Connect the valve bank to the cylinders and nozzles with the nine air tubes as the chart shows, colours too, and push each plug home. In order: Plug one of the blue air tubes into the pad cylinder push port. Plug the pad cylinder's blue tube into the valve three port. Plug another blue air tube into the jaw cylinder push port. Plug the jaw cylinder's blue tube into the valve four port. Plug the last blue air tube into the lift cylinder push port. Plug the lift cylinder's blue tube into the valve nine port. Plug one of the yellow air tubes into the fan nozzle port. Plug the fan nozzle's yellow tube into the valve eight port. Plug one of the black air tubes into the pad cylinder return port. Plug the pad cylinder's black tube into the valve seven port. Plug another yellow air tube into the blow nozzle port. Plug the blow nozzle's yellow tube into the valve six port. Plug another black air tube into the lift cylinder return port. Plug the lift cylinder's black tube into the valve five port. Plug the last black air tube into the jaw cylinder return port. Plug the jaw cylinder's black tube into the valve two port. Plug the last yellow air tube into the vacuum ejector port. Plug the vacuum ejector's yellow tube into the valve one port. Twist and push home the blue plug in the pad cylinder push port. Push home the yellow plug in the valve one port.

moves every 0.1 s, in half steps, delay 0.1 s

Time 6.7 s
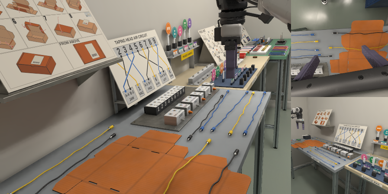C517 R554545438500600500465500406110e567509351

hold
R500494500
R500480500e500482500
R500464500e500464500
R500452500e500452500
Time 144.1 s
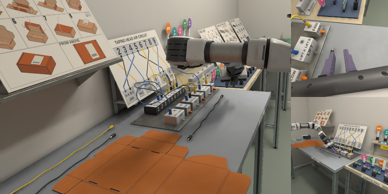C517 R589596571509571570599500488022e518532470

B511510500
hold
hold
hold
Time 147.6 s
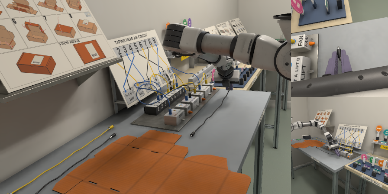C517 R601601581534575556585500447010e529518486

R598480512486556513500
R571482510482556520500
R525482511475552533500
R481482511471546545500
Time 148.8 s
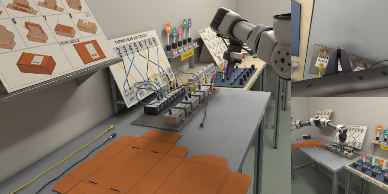C517 R591589589461592499503501400010e574514511

R415496513503530556500e495504499
R420506514504524542500e476518498
R427514515503514526500e467522496
R440518512503506512500e475516496
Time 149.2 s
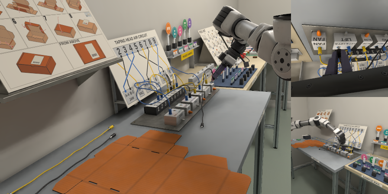C517 R575588592433573511483500401010e570517510

R454514508
R471512506
R486506504
hold
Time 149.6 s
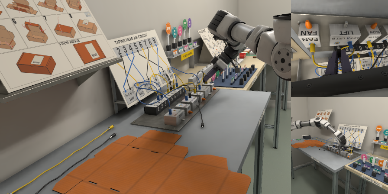C517 R566591593430571513482500402010e568519510

hold
hold
hold
R495508503
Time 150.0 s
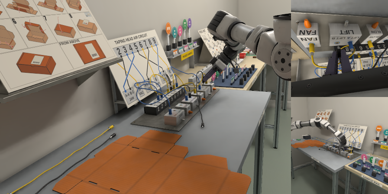C517 R566591594430571513482500402010e568518510

R490516506501500502500
R490524503
R497526502
R498528501
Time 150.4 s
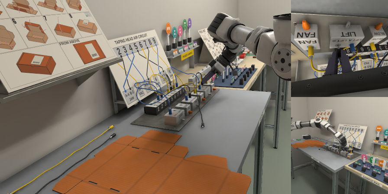C517 R564595594430570513482500402010e568521511

R500528500
R500530500
R500532500
R500526500
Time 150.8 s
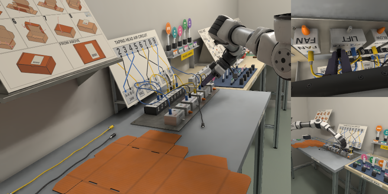C517 R565597594428569514482501402010e569523511

R500524500498502497500
R500512500
R500500500
R497496499
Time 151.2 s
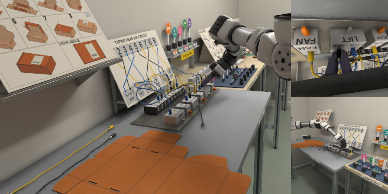C517 R565597594429569514481500402010e569522511

hold
hold
hold
R500496500
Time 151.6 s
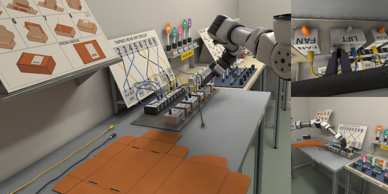C517 R565597594430570514481500402010e568522511

R500500500500500500500
hold
hold
hold
R500500500500500500512
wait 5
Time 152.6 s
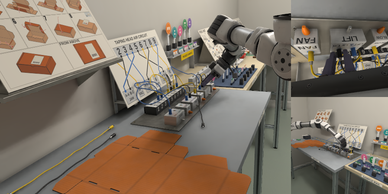C517 R565597594430570514481500402022e568522511

R503496498
R510488497
R521472497
R538452494500498496500
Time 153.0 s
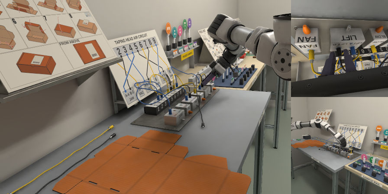C517 R566594594430570514481500402022e568520511

R551432489498498492500
R556418481497496488500
R549422469496492486500
R527440447497480488500
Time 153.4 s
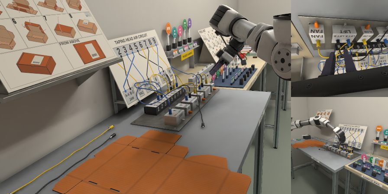C517 R577579590436576510484500401022e569511509

R501466423498466489500
R475492399499454491500
R459512383499446491500
R450520374500442493500
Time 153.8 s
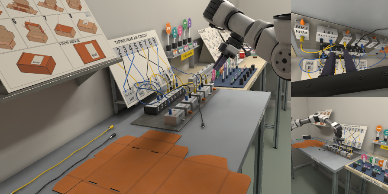C517 R574576571441580493513501401022e559505503

R448522371500440493500
R447522369500438493500e420480442
R445522370500438493500
R445520370501440495500
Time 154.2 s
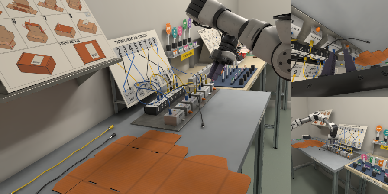C517 R563580544453583471553501415022e542500491

R446522372501440495500e408502415
R446522372504440495500e407510404
R449526377504446495500e413516398
R452530387502454496500e420528399
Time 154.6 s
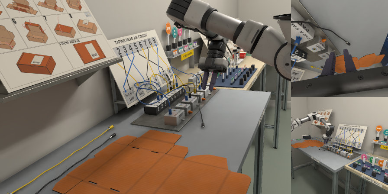C517 R552585519470586458582501442022e524501472

R460536400501464497500e436530410
R467542420501478497500
R476540440500490500500
R486530460500496500500
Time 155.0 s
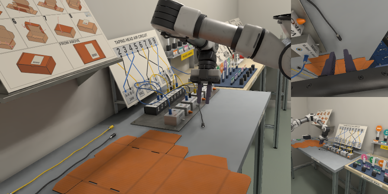C517 R545593501479587455591500458022e514505456

R491518477
R496508493
R499504498
hold
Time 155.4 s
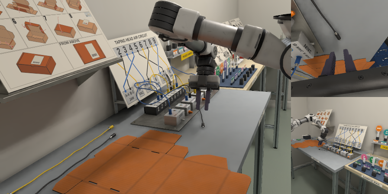C517 R544595498479587455591500458022e513506454

hold
R500510500492494502500
R500526500485486506500
R504546502476478510500
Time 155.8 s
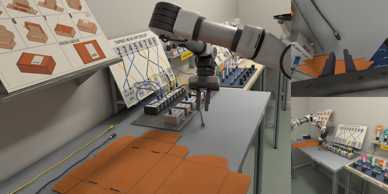C517 R544597498480584450593500462022e514508458

R504558502468474509500
R504556502472476507500
R503548501481482507500
R502532499490492503500
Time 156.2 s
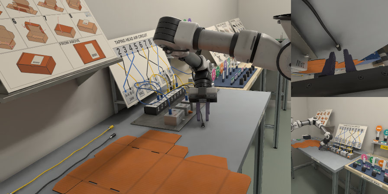C517 R545609499485571432598500478022e516520470

R500518500498498501478
hold
hold
hold
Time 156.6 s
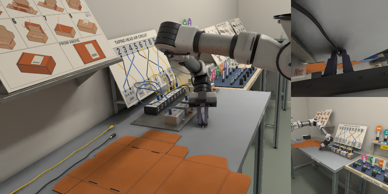C517 R545611498485571431598501479010e517521471

hold
hold
R500492500
R499478503502498499500
R496452514511492498500
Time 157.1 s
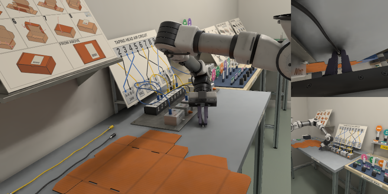C517 R545609499485571431598500479010e517520470

R492432526521484497500
R482416545536472498500
R476408563547462498500
R473402576557454502500e479458413
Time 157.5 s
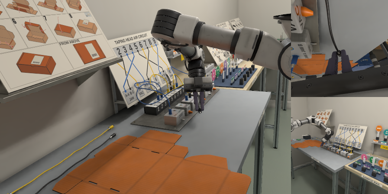C517 R542593508498586448600501498010e514508459

R473402581563452505500e476480412
R471404582564450511500e479494420
R471406584564450518500e483506438
R471418589561448525500e492500463
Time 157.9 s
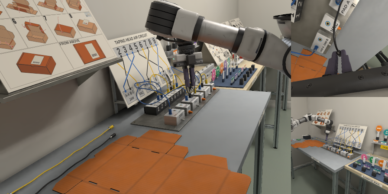C517 R536572525501600491594502533010e510506443

R473434597559448530500e497504490
R471456609559448537500e505500525
R473478620557448543500e509514559
R472498623550448545500e522508589
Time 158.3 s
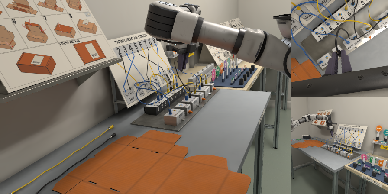C517 R530562546473592528575502566010e510507446

R475514616542452545500e535506607
R478536594532462539500
R483558566523474528500
R484574537512486516500
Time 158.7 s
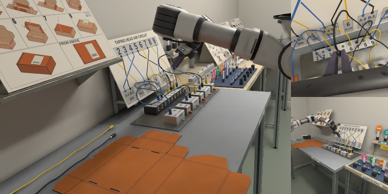C517 R525570567441572536552500585010e517510465

R490578518
R492564507
R497542502
R498522501
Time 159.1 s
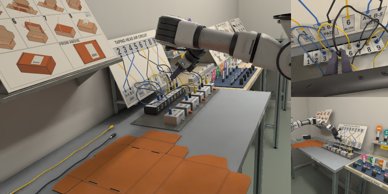C517 R524581568439571536551500586010e517517469

hold
hold
hold
hold
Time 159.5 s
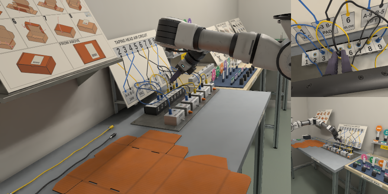C517 R524582569439571536552500586010e517517470

hold
hold
R488506507501500502500
R473512513
